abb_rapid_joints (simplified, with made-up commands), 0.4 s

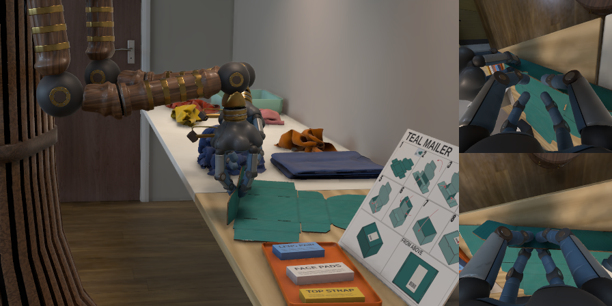R joints 9 1 -29 100 0 -97 -33, 544 -84 865, 8 1 -100, 61 79 6, 7, tips 0 -19 176, 15 -2 175, 0 8 179, -9 -3 179. L joints 9 -5 -9 103 41 -90 -36, 535 53 912, 11 -66 -74, -75 43 -50, 40, tips 0 29 178, 30 0 179, 0 -30 179, -30 -1 179. Torso joints 575. Base. Camera 737 -1822 1323, -12 97 -20, 99 13 3
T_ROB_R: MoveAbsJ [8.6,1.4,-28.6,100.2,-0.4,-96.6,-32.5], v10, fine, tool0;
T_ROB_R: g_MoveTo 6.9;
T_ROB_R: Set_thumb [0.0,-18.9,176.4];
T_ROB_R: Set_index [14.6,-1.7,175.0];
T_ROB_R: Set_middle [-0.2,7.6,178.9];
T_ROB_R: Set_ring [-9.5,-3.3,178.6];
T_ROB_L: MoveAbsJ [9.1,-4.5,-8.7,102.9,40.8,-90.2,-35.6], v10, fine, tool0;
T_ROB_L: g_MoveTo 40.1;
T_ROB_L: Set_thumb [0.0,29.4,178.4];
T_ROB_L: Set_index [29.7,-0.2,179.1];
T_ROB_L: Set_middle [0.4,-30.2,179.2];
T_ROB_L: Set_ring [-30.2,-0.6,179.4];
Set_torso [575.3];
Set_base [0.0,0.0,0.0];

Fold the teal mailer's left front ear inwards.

T_ROB_R: MoveAbsJ [8.6,1.3,-28.5,99.5,-0.5,-95.9,-32.6], v20, fine, tool0;
T_ROB_R: g_MoveTo 0.0;
T_ROB_R: Set_thumb [0.0,-3.6,167.2];
T_ROB_R: Set_index [-7.5,4.3,159.9];
T_ROB_R: Set_middle [-0.2,-22.5,155.8];
T_ROB_R: Set_ring [20.6,-0.3,156.5];
T_ROB_L: MoveAbsJ [14.0,-9.1,-1.4,106.3,46.5,-99.4,-46.9], v300, fine, tool0;
T_ROB_L: g_MoveTo 40.0;
T_ROB_L: Set_thumb [0.0,29.9,178.9];
T_ROB_L: Set_index [30.3,-0.3,179.1];
T_ROB_L: Set_middle [0.4,-30.3,179.0];
T_ROB_L: Set_ring [-30.3,-0.6,179.4];
Set_base [-0.1,0.1,0.0];
